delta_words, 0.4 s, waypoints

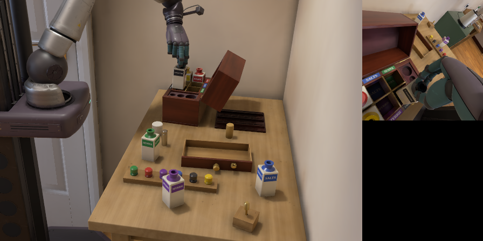R 13 469 1381, -2 100 -2, 24 -1 -97, 14, tips 15 31 124, 24 59 126, 6 61 125, -10 43 56, -22 42 51. Base. Camera 667, 1 45 89, 100 -3 0

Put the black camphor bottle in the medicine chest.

R right 1 down 9 tipright 2 close 13t502517494i498489496m500492497r500500500l500500500 B500500500
